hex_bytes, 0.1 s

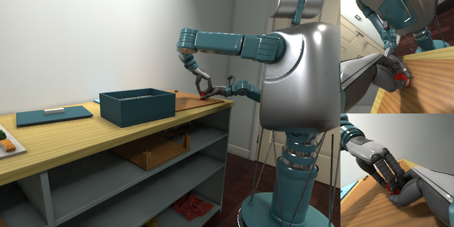R 199 237 1248, -89 41 -20, -22 0 98, 22, tips 15 28 125, 22 65 125, 5 65 124. L 194 208 1247, 0 100 0, -100 0 0, 19, tips 18 -31 124, 24 -65 125, 6 -65 125. Base. Camera 1068, 1 27 96, 100 -2 0

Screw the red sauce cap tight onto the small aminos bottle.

800800800800800800EC8800800800800800800800800800800800800800800800F79800800800800800800800800800800800800
